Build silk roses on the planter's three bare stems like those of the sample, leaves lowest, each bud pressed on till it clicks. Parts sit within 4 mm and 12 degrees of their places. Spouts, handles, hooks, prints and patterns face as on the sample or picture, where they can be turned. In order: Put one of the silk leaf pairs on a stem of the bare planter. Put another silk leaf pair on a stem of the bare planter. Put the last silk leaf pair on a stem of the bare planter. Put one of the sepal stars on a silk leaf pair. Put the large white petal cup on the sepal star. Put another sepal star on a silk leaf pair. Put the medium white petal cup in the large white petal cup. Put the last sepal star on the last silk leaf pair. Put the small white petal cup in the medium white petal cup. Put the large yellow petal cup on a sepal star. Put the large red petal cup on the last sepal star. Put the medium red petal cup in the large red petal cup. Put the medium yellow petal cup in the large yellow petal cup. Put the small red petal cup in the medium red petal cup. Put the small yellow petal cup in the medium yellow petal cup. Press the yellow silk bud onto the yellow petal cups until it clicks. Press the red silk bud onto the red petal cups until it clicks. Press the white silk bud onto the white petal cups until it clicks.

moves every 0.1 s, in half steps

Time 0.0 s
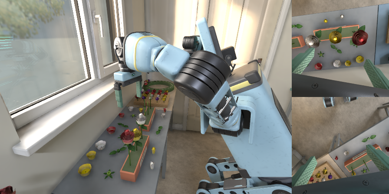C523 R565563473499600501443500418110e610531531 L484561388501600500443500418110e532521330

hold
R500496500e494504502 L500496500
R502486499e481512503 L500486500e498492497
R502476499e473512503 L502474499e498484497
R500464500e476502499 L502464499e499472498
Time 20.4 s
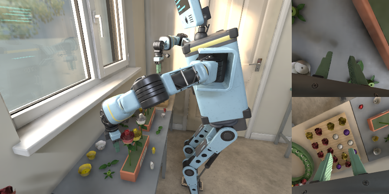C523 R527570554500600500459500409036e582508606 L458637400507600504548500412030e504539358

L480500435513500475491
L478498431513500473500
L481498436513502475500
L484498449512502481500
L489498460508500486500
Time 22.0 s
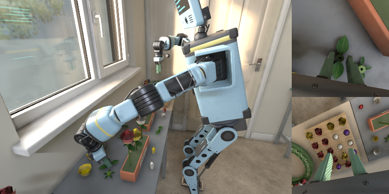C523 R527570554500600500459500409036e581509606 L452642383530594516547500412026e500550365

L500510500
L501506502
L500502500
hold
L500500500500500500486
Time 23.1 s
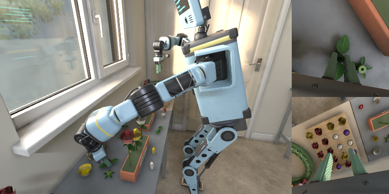C523 R527570553500600500459500409036e582509606 L452640383530594516546500411015e500550365

L509428518500514500500
L517412532499520498500
L522408546500526500500
L525412555500528500500e506448487
L528418560499528498500
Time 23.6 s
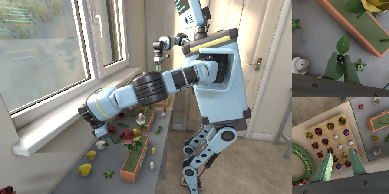C523 R527570553500600500459500409036e582509606 L457617394532594509526500403015e503537358

L529420565501530497500
L531428568501532497500
L531430575500532500500
L532434577500532500500e484466524
L535436577502532499500e481464531
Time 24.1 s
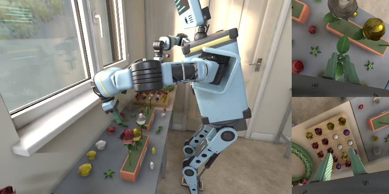C523 R527570553500600500459500409036e581509606 L466598413534594498496500400015e501528361

L536440579501532497500
L536444584500534500500
L537450585500534500500
L538452587502532499500e475472558
L539458589502532499500e477468564
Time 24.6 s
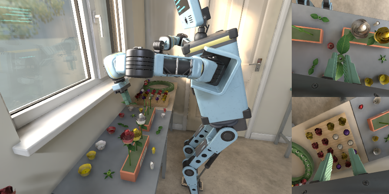C523 R527570553500600501459500409036e581509606 L476584436532594488465500406015e495520374

L540464590500532500500
L541474592499532498500
L542484594499532498500
L541500595502530499500e481496590
L540516593503530501500e485504592
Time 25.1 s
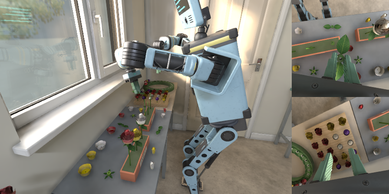C523 R527570554500600501459501409036e581509606 L488580461527594479439500421015e489515396

L538540587500528500500e488516590
L536558576500528500500e492526588
L529568562502524499500
L520568547503520501500
L514554529501514502500
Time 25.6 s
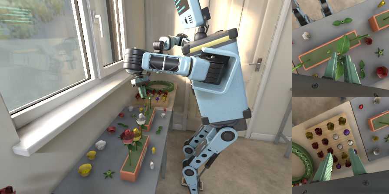C523 R527570554500600500459500409036e581509606 L496596478522594473422500437015e487523418

R500500500 L508534516500508500500
L502514506500504500500
hold
L500500500
hold
L503502501
L511506507
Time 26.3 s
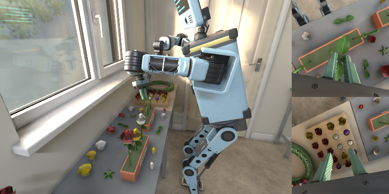C523 R527570554500600500459500409036e582509606 L497599480521594473421500439015e487526421

L520512513
L522514512
L518512510
L510510505
L505512504
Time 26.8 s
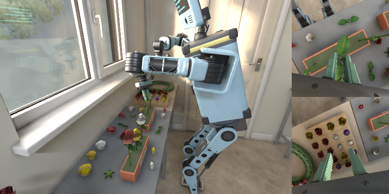C523 R527570554500600500459500409036e582509606 L501602482521594473421500439015e488528424

L501516502
L500518500e501504502
L500522500e501506502
L501528502e500512504
L500534500
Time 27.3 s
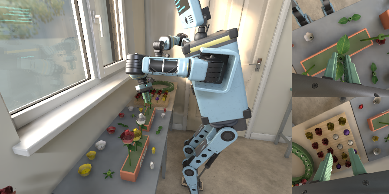C523 R527570554500600500459500409036e582509606 L501607483521594473421500439015e488531425

L500534500
L500534500
L500532500
L500524500
L500516500
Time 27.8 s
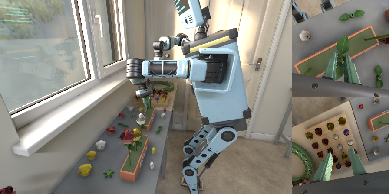C523 R527570554500600500459500409036e582509606 L501616483521594473421500439015e488536427

hold
L500502500
hold
hold
L500500500500500500515
hold
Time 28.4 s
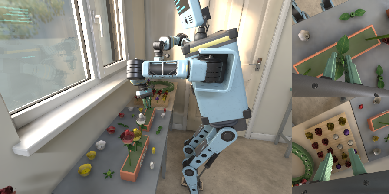C523 R527570554500600500459500409036e582509606 L501617483521594473421500439025e488537427

hold
hold
L500486500
L500464500
L500444500e499462491
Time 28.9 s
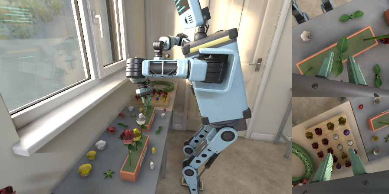C523 R527570554500600500459500409036e582509606 L502612483521594473421500439030e488535426

L500438500e500458493
L505440492503504501500
L513450480504512502500
L522458463505522504500
L531466448508530505500
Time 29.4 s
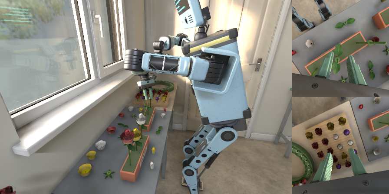C523 R527570554500600500459500409036e582509606 L505598477515595474414500449030e487524420

L535482440509534504503
L537502439509536504500
L533522444509534504500e501498452
L530536450509534504500
L527546460511536503500
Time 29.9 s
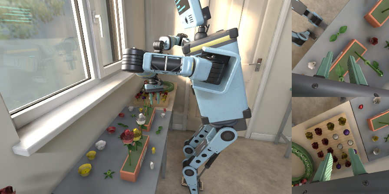C523 R527570554500600500459500409036e582508606 L514602462504598480402500480033e487522405

L523556465512536500500
L517560470512534500503
L514562477512534500500
L512566481512534500500e502536480
L508568483512534500500
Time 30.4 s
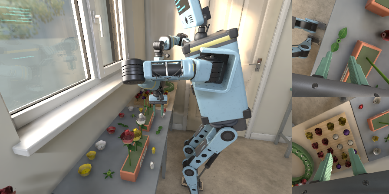C523 R527570554500600500459500409036e582508606 L518619455499600491401501513036e487532397

L508572483512536500500
L507576484511534498500
L505568485509528499500
L504552488506522498500
L503532493503512498500
